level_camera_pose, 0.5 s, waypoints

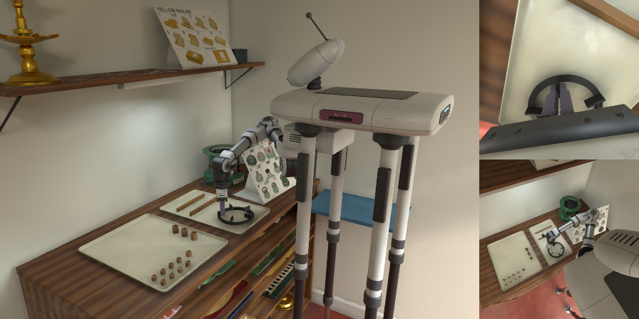R -88 720 1447, 0 100 0, -5 0 100, 6. Base. Camera 1613, -1 31 95, 100 2 0
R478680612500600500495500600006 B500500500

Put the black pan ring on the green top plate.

R460653644501600500489500599000
